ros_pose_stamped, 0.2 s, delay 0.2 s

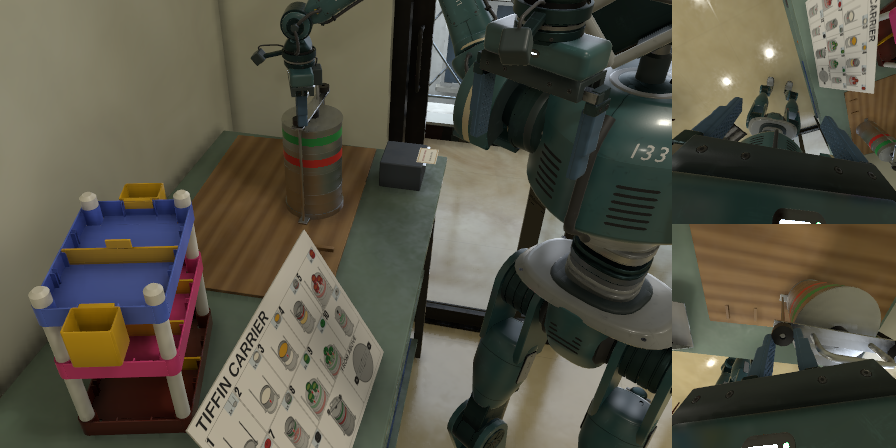R 128 -650 293, 0 -1 -100, -57 -82 1, 27. L 353 16 586, 0 0 -100, 0 -100 0, 110. Base. Camera 889 318 916, -53 -60 -60, -74 67 -1
right_pose: {position: {x: 0.1277, y: -0.6502, z: 0.2927}, orientation: {x: 0.955, y: -0.296, z: -0.001, w: 0.004}}
right_gripper: {position: 0.0268}
left_pose: {position: {x: 0.3526, y: 0.0155, z: 0.5865}, orientation: {x: -1.000, y: 0.000, z: 0.000, w: 0.000}}
left_gripper: {position: 0.1100}
base: {forward: 0.0000, left: 0.0000, turn_left: 0.000}

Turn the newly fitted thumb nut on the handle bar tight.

right_pose: {position: {x: 0.1290, y: -0.6503, z: 0.2920}, orientation: {x: 0.955, y: -0.298, z: 0.000, w: 0.004}}
right_gripper: {position: 0.0208}
left_pose: {position: {x: 0.3522, y: 0.0162, z: 0.5863}, orientation: {x: -1.000, y: 0.000, z: 0.000, w: 0.000}}
base: {forward: 0.0000, left: -0.0001, turn_left: 0.000}
